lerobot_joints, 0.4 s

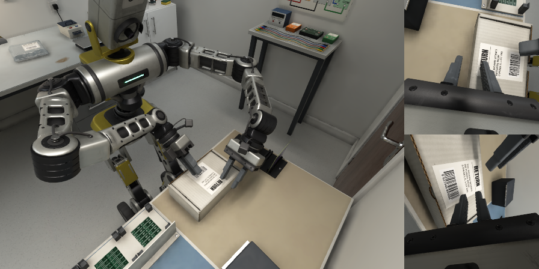R joints 100 22 -110 127 -144 82 18, 441 -21 104, 76 13 -64, 63 10 77, 16. L joints 87 28 -89 74 -64 64 -53, 541 31 104, 1 -60 -80, -100 1 -2, 36. Torso joints 384. Base. Camera 748 -314 707, -48 50 -72, 70 71 3
{"right_j1.pos": 99.6, "right_j2.pos": 22.2, "right_j3.pos": -109.9, "right_j4.pos": 127.4, "right_j5.pos": -143.6, "right_j6.pos": 81.9, "right_j7.pos": 17.5, "right_grip.pos": 15, "left_j1.pos": 87.4, "left_j2.pos": 28.4, "left_j3.pos": -88.9, "left_j4.pos": 73.6, "left_j5.pos": -64.5, "left_j6.pos": 63.6, "left_j7.pos": -52.9, "left_grip.pos": 32, "t1.pos": 384.3, "forward.pos": 0.0, "left.pos": 0.0, "turn_left.pos": 0.0}

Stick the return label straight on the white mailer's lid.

{"right_j1.pos": 107.6, "right_j2.pos": 43.3, "right_j3.pos": -101.6, "right_j4.pos": 133.3, "right_j5.pos": -118.3, "right_j6.pos": 72.6, "right_j7.pos": 2.4, "right_grip.pos": 51, "left_j1.pos": 91.3, "left_j2.pos": 43.9, "left_j3.pos": -85.8, "left_j4.pos": 86.3, "left_j5.pos": -61.9, "left_j6.pos": 69.8, "left_j7.pos": -52.3, "left_grip.pos": 58, "t1.pos": 384.5, "forward.pos": -0.1, "left.pos": 0.0, "turn_left.pos": 0.0}
